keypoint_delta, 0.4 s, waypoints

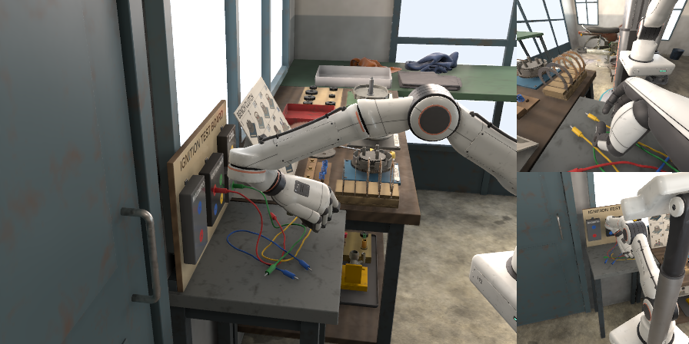R 134 688 1253, 11 84 54, 98 0 -20, 9, tips 24 45 155, 25 89 157, 9 62 105, -14 57 93, -30 55 84. Base. Camera 724, 0 41 91, 100 1 0

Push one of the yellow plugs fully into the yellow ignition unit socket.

R511509515503501498495501500t500500500i500499500m500500500r500501500l500500500 B500500500
